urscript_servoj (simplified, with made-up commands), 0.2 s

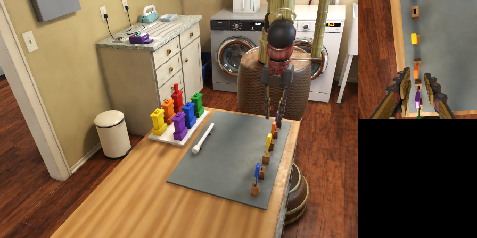R joints -6 12 29 92 0 46 11, 586 55 161, 0 0 -100, -9 -100 0, 28. Torso joints 264. Base. Camera 1490 108 708, -77 -36 -53, -36 93 -10
servoj([-0.0973, 0.2093, 0.5076, 1.6114, -0.0015, 0.8083, 0.1878])
rq_move(201)
set_torso([0.264])
set_base([0.000, 0.000, 0.0000])

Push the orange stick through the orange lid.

servoj([-0.0960, 0.2338, 0.5250, 1.6069, 0.0001, 0.7729, 0.1854])
